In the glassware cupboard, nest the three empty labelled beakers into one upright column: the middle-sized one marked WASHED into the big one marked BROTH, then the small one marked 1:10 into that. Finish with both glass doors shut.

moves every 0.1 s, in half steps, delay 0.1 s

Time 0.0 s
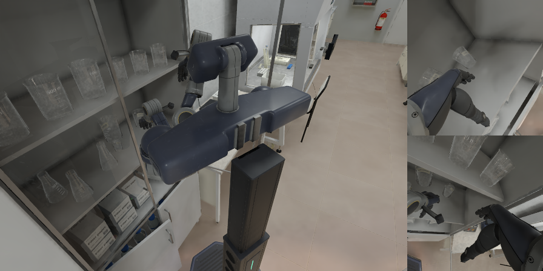C539 R475608481500600500444500583096t515488623i521606624m504606625r487607622l472604602e478613413 L426673477500600500556500417096t515512623i521394624m504394625r487393622l472396602e471680417

R502500498 L502498498
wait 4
R503498497 Li498500500m500512501r500507501l500501500
Li496500500m500543488r500533498l502518507
Li495500500m501558464r502561474l505549500
Lm502542455r502553453l507562474
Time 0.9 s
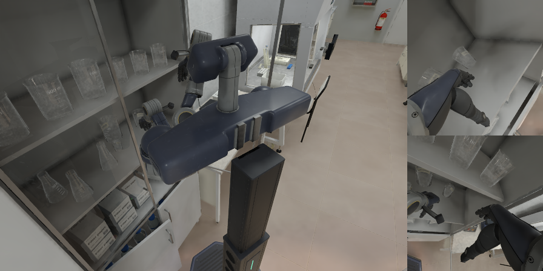C539 R476608481500600500444500583096t515488623i521606624m504606625r487607622l472604602e478613413 L426673477500600500556500417087t515512623i518395624m504426619r487418621l473408607e471680417

Li498500500m502518467r504528453l505542454
Lm501504486r502506474l503515462
Lm500502493r500501492l500499483
Lr500500495l501499494
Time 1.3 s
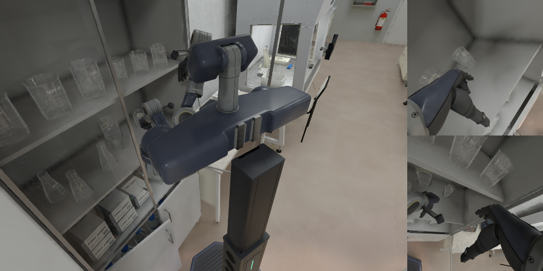C539 R476608481500600500444500583096t515488623i521606624m504606625r487607622l472604602e478613413 L426673477500600500556500417072t515512623i515395624m506456578r490460571l478462564e471680417

L499494504501500504500t500493501i500507501m500500497l500499496
L496482518500502510500t500488501i500511501r500500497
L494474527499502514500t500487501i500513501l500500499
L491472531501504516500t500488500i500513500
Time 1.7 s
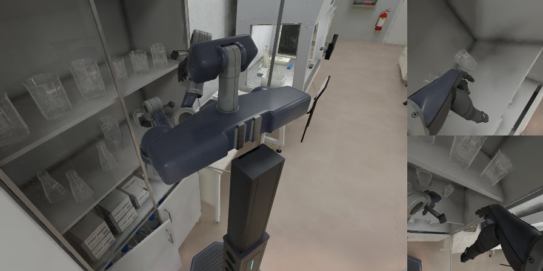C539 R475608481500600500444500583096t515488623i521606624m504606625r487607622l472604602e478613413 L424670480495600500555503417058t515503624i515404625m506456574r490460567l478461559e471679418

L489472532500504518500t500487500i500513500
L485474532501502516500t500487500i500513500
L482478529501502516500t500488500i500513500
L478482528500502518500t500490500i500512500
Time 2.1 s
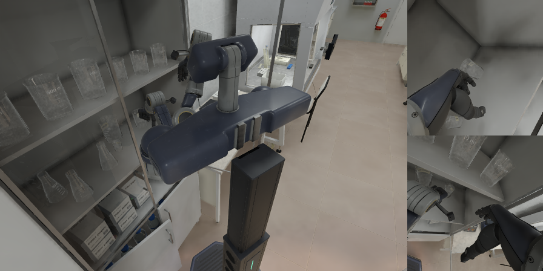C539 R476608481500600500444500583096t515488623i521606624m504606625r487607622l472604602e478613413 L421665487483598500553509416034t515487624i515421625m506456574r490460566l479461560e469675422

L475484529500504518500t500491500i500512500
L473484529501504516500t500491500i500510500
L475486531501504516500t500490500i500505500
L476486534501504516500t500499500i500502500
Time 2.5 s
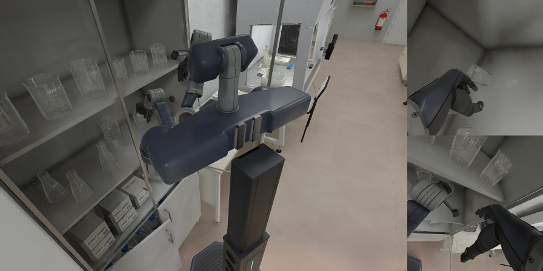C539 R476608481500600500444500583096t515488623i521606624m504606625r487607622l472604602e478613413 L414661494470595500549515414015t515476625i516435625m506456574r490460566l479461560e466673425

L480486537501504516500t501489497i502514496m500500498r500499498l500500499
L482486537501504516500t500498500i500501500m501500500r500499500l501500500
L484486537500504518500t501487497i501510497m500500499r500500499l500500499
L483488539500504518500t499502501i498494502m500500501r500500501l500500501
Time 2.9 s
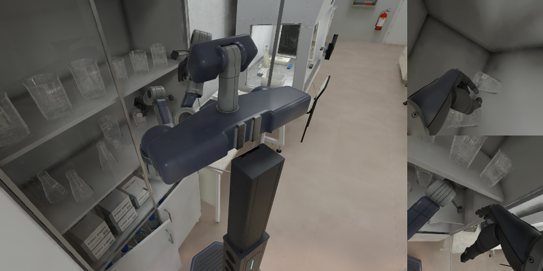C539 R476608481500600500444500583096t515488623i521606624m504606625r487607622l472604602e478613413 L408658503458591500544521413005t516468624i516441624m507456574r490459566l479461559e463670427

L485490540499504516500t500497499i500503499r500501500l500499500
L483494539499504516500t499505502i499494502r500500501l500500501
L483496539499506516500
L483500539499506516500i499495501
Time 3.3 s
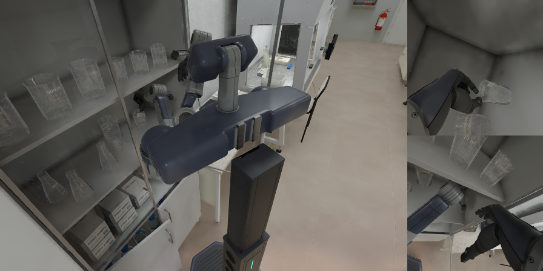C539 R476608481500600500444500583096t515488623i521606624m504606625r487607622l472604602e478613413 L404657512447585500538524411004t515467624i516440625m506456574r490460566l479461560e461666430

L482504537499504516500t500501500
L480510537497504516500
L480512535497506516500
L481512533497504516500
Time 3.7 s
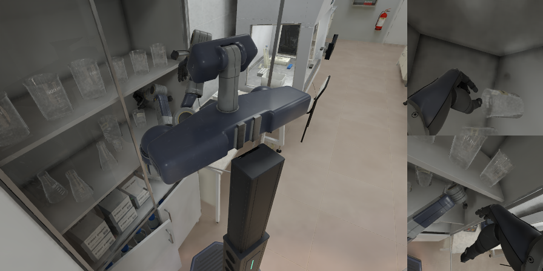C539 R476608481500600500444500583096t515488623i521606624m504606625r487607622l472604602e478613413 L399658521437578500532526409007t515469624i515437625m506456574r490460566l478461560e457663432

L485510523497504512500
L494504511499502506500
hold
hold
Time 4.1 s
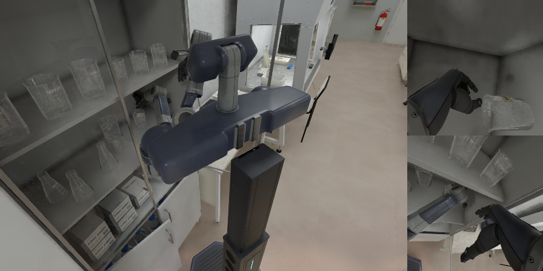C539 R475608481500600500444500583096t515488623i521606624m504606625r487607622l472604602e478613413 L395660526432573499529526408008t515469624i515437625m506456574r490460566l478461560e455661433

hold
L503498497
L501502496498500500500
L499510496494500499500
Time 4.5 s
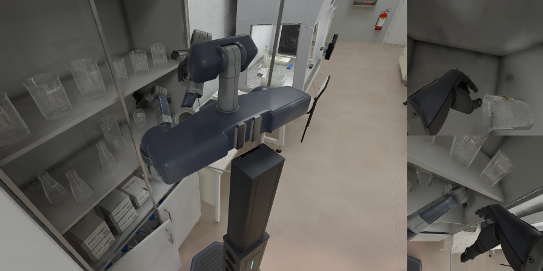C539 R476608481500600500444500583096t515488623i521606624m504606625r487607622l472604602e478613413 L396660525432573500529526408008t515469624i515437625m506456574r490460566l478461560e455661433

L499516496491500496500
L498520498491500496500
L498520498490500498500
L500516498492500498500
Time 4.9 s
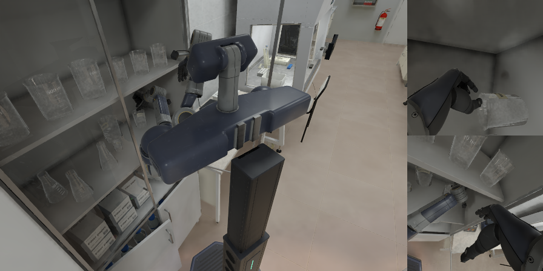C539 R475608481500600500444500583096t515488623i521606624m504606625r487607622l472604602e478613413 L395664525433574495529519406008t515469624i515437625m506456574r490460566l478461560e455660434

L502512498
L503506497498500500500
L503500497
hold
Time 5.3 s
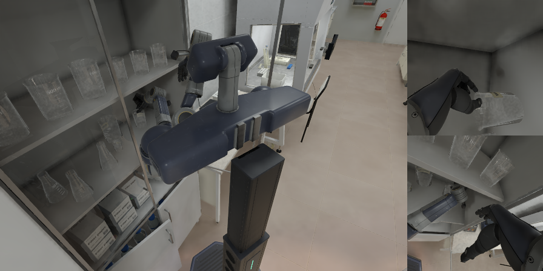C539 R476608481500600500444500583096t515488623i521606624m504606625r487607622l472604602e478613413 L395667525434575492529516406008t515469624i515437625m506456574r490460566l478461560e454660434

Lt500496500i500503500
Lt500495500i500504500
Lt500495500i500505500
Lt500495500i500505500
Lt500496500i501505500
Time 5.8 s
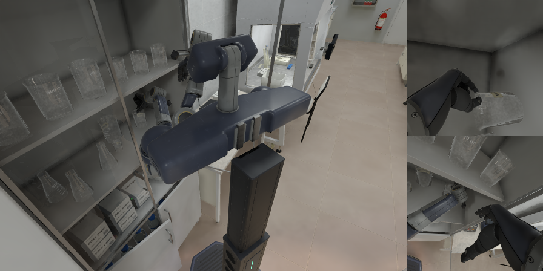C539 R476608481500600500444500583096t515488623i521606624m504606625r487607622l472604602e478613413 L395666525434575492529516406001t515465624i516441625m506456574r490460566l478461560e454660434

Lt500496500i501505500
Lt500495500i501505500
Lt500499500i500502500
Lt501490496i501511495m500500499r500500498l501500499
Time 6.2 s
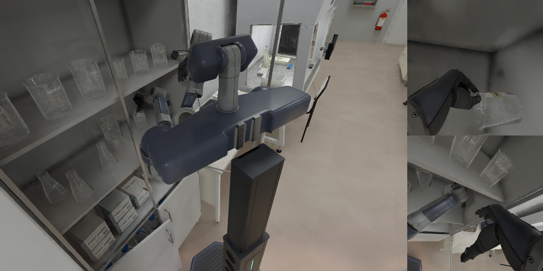C539 R476608481500600500444500583096t515488623i521606624m504606625r487607622l472604602e478613413 L395666525434575492529516406000t515461625i516445626m506456574r490460566l478461560e454660434

Lt503479490i504522489m500500497r500500497l501500497
Lt504470485i506527484
L504488493t504472486i505526486m500500497r500500497l501500497
L505476487m500500497r500500497
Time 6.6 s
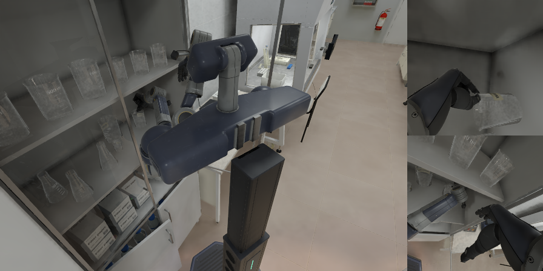C539 R476608481500600500444500583096t515488623i521606624m504606625r487607622l472604602e478613413 L395667525434575492529516406000t515459624i517448625m506456572r490460564l479461558e454660434

L508468483m500500497r500500497l500500498e509496504
L508468481m500500497r500500497l500500498
L507476487
Li505527485m500500497r500499497l500499498
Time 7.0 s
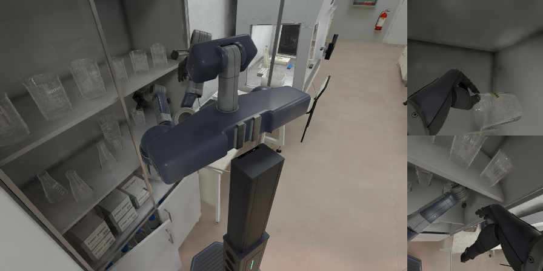C539 R475608481500600500444500583096t515488623i521606624m504606625r487607622l472604602e478613413 L396661522434575492529516406000t515459624i517448625m506456568r490460560l479461555e456660434

hold
Lm500500497l500499498
Lr499499498
hold
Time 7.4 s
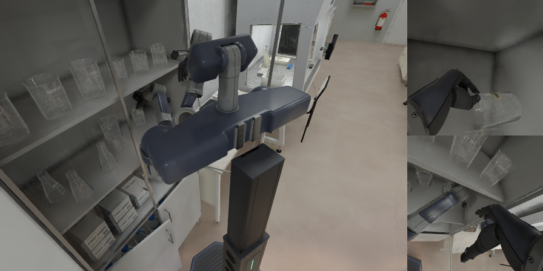C539 R475608481500600500444500583096t515488623i521606624m504606625r487607622l472604602e478613413 L396660522434575492529516406000t515459624i517448625m506456565r491459558l479460553e456660434

Lm500499498r499499499l500499499
L505496495
hold
hold
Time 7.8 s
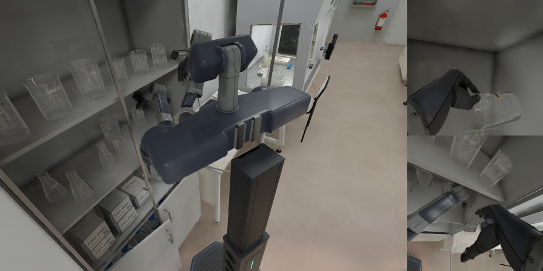C539 R476608481500600500444500583096t515488623i521606624m504606625r487607622l472604602e478613413 L396660521434575492529516406000t515459624i517448625m507455562r490458556l478459551e456660434

hold
L506486483503500507500
L511472468505500513500
L508460461506498518500
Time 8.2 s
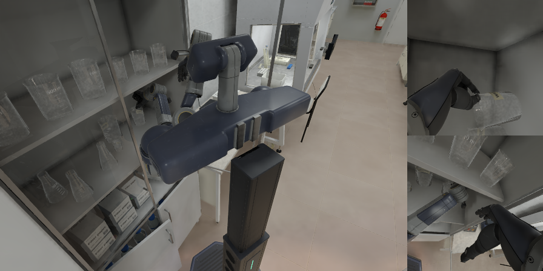C539 R475608481500600500444500583096t515488623i521606624m504606625r487607622l472604602e478613413 L397658519431572493529518406000t515459624i517448625m507455562r490458556l478459551e456661433

L500452461506496520500
L488442463508492522500
L479434463507488524500
L480434459507488526500
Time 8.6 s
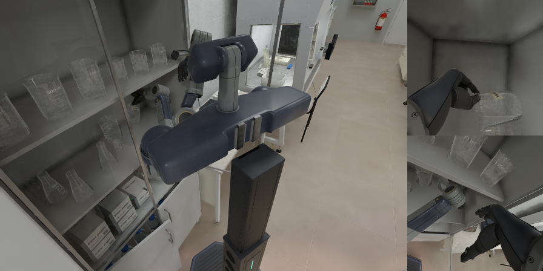C539 R476608481500600500444500583096t515488623i521606624m504606625r487607622l472604602e478613413 L395646511421561494529528409000t515459624i517448625m507455562r490458556l478459551e457667430

L485438454504488528500
L482446451504486528500
L475454454503484523500
L465468462503482517500
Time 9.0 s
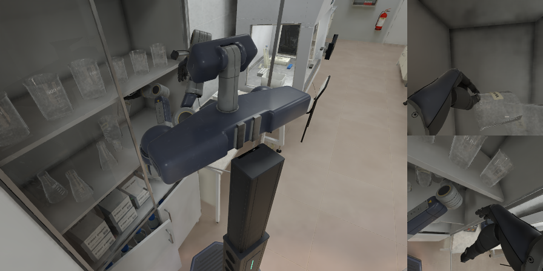C539 R475608481500600500444500583096t515488623i521606624m504606625r487607622l472604602e478613413 L390633501411545488531538413000t515459624i517448625m507455562r490458556l478459551e455669427

L453478470502482511500
L443486478501482506500
L438492483500482502500
L447496489500484500500
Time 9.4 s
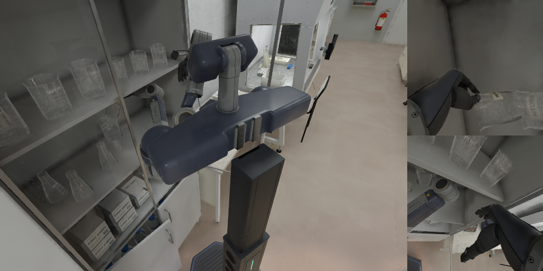C539 R475608481500600500444500583096t515488623i521606624m504606625r487607622l472604602e478613413 L378628495411538475540541418000t515459624i517448625m507455562r490458556l478459551e450668427

L461498492500488500500
L481498494500494500500
hold
hold
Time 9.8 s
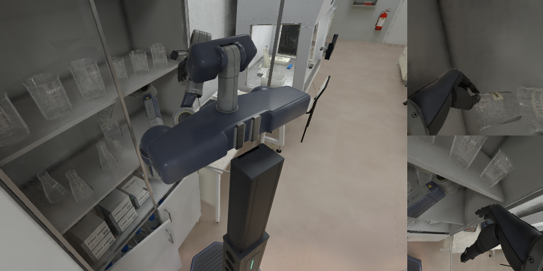C539 R475608481500600500444500583096t515488623i521606624m504606625r487607622l472604602e478613413 L370628493413539469546541421000t515459624i517448625m507455562r490458556l478459551e447664429

hold
hold
hold
hold
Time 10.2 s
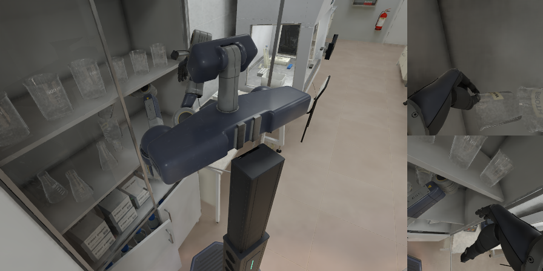C539 R476608481500600500444500583096t515488623i521606624m504606625r487607622l472604602e478613413 L371628493413539469546541421000t515459624i517448625m507455562r490458556l478459551e447664429

L502498500
L504498499
hold
hold
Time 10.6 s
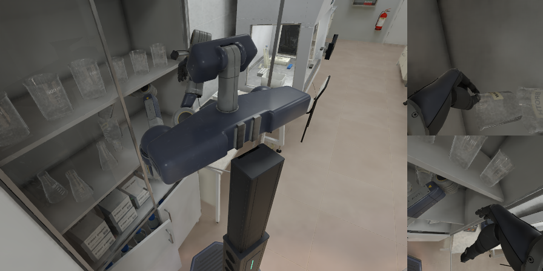C539 R475608481500600500444500583096t515488623i521606624m504606625r487607622l472604602e478613413 L371629493413539469546541421000t515459624i517448625m507455562r490458556l478459551e447664429

L502498498
L500504500501500496500t505473487r500499499
L494514499500500492500
L492522498499500487500
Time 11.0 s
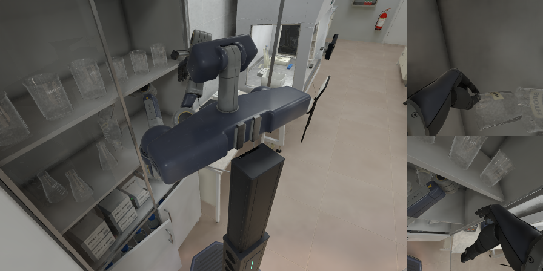C539 R475608481500600500444500583096t515488623i521606624m504606625r487607622l472604602e478613413 L370630493414541469547540421000t515459624i517448625m507455562r490458556l478459551e447664429

L490528498499500484500
L490530500500500482500
L489532502498500481500
L487530501498500481500
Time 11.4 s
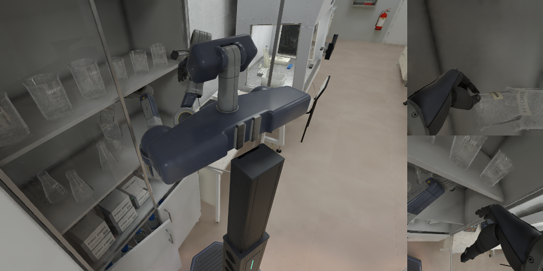C539 R475608481500600500444500583096t515488623i521606624m504606625r487607622l472604602e478613413 L368637494420551469552533421000t515459624i517448625m507455562r490457556l478459551e446663430

L485528501498500481500
L486524499500500482500e498484510
L488524497504500482500e501490506
L491522494507502485500
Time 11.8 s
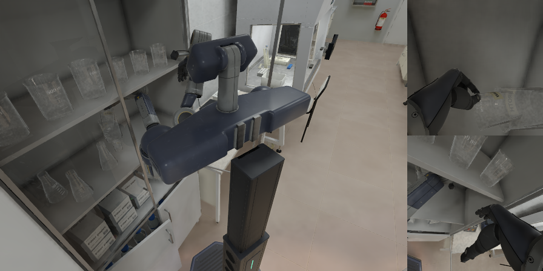C539 R475608481500600500444500583096t515488623i521606624m504606625r487607622l472604602e478613413 L364644494428562468556525421000t515459624i517448625m507455562r490457556l478459551e445660432

L492520490509500486500
L491520492511500486500
L493524494509500488500
L497526495504500489500
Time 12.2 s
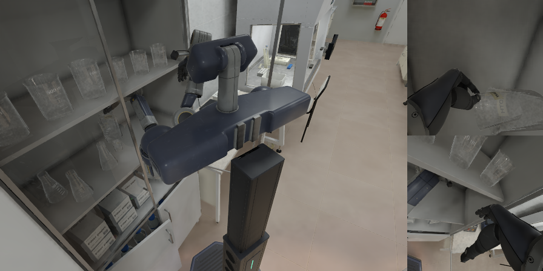C539 R475608481500600500444500583096t515488623i521606624m504606625r487607622l472604602e478613413 L362650493436572474559524423000t515459624i517448625m507455562r490457556l478459551e445660431

L500524498502500492500
L502520498499500496500
L507514497
L509508498
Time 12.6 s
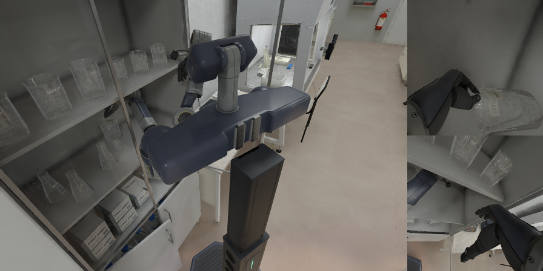C539 R475608481500600500444500583096t515488623i521606624m504606625r487607622l472604602e478613413 L361655493440575474560521423000t515459624i517448625m507455562r490457556l478459551e445661431

hold
hold
hold
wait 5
Lt502486495i502514494
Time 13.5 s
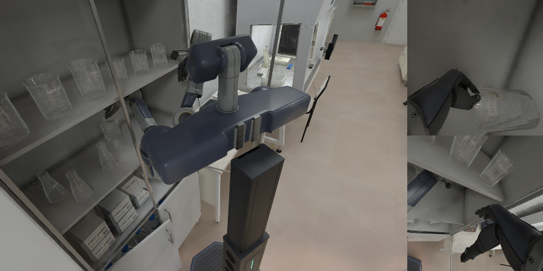C539 R475608481500600500444500583096t515488623i521606624m504606625r487607622l472604602e478613413 L362656493440575474560521423000t515459624i517448625m507455562r490457556l478459551e445662430

Lt499500500i500501500
Lt500501500i500499500
Lt500502500i500497500
Lt501502499
